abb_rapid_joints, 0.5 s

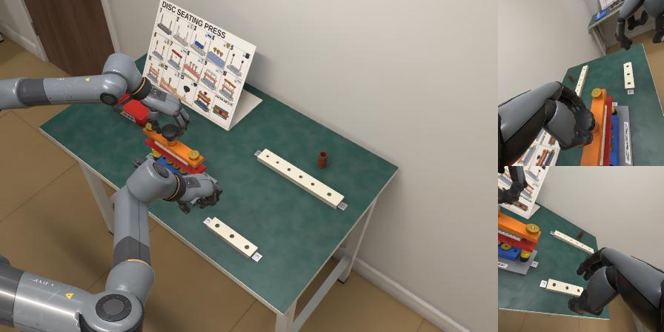R joints 49 79 -70 122 35 -63 87, 571 -258 204, 1 0 -100, 97 -26 1, 47, tips 16 15 124, 26 78 125, 6 78 125, -13 40 66. L joints 58 25 -49 77 57 -62 5, 676 -29 220, -1 -1 -100, -67 74 0, 41, tips 16 -17 123, 26 -75 125, 6 -75 124, -13 -42 57. Torso joints 729. Base. Camera 169 -817 1222, 45 42 -79, 69 -72 0
T_ROB_R: MoveAbsJ [49.1,78.9,-69.8,122.0,35.5,-63.4,86.8], vmax, fine, tool0;
T_ROB_R: g_MoveTo 46.7;
T_ROB_R: Set_thumb [16.5,14.9,123.9];
T_ROB_R: Set_index [26.4,78.0,124.5];
T_ROB_R: Set_middle [5.6,78.3,124.5];
T_ROB_R: Set_ring [-13.1,40.2,66.3];
T_ROB_L: MoveAbsJ [58.1,24.9,-49.1,77.3,56.9,-61.7,4.8], vmax, fine, tool0;
T_ROB_L: g_MoveTo 41.3;
T_ROB_L: Set_thumb [16.4,-17.2,123.3];
T_ROB_L: Set_index [26.1,-74.7,124.8];
T_ROB_L: Set_middle [5.6,-75.1,124.4];
T_ROB_L: Set_ring [-13.5,-41.9,56.8];
Set_torso [728.9];
Set_base [0.0,0.0,0.0];

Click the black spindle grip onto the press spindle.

T_ROB_R: Set_thumb [16.6,15.0,123.9];
T_ROB_R: Set_index [26.4,78.5,124.2];
T_ROB_R: Set_middle [5.6,78.8,124.1];
T_ROB_R: Set_ring [-13.3,40.2,66.4];
T_ROB_L: MoveAbsJ [57.9,24.5,-49.0,76.3,57.7,-61.2,3.6], vmax, fine, tool0;
T_ROB_L: g_MoveTo 26.6;
T_ROB_L: Set_thumb [20.4,-41.2,118.3];
T_ROB_L: Set_index [25.1,-62.2,122.6];
T_ROB_L: Set_middle [5.6,-63.4,121.3];
T_ROB_L: Set_ring [-13.5,-42.9,55.8];
